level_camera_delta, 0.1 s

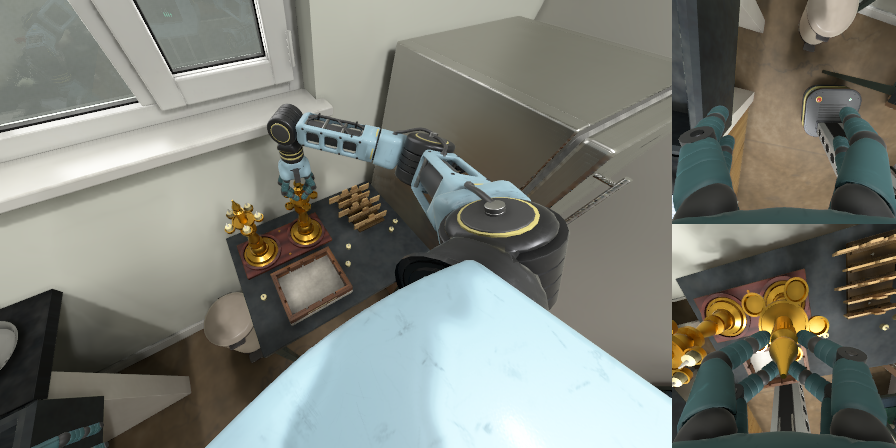R -111 503 470, 0 100 1, 96 0 28, 25, tips 19 -21 131, 19 20 131, -19 11 128, -19 -11 128. L -482 556 -130, 0 100 0, 73 0 68, 112, tips 19 66 131, 19 -66 131, -19 -66 131, -19 66 131. Base. Head -43 55. Camera 766, 0 82 57, 100 0 0

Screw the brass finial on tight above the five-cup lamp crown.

R509501507500433501513t500492500i500508500m500513502r500487502 L500500500500500500500 B500500500
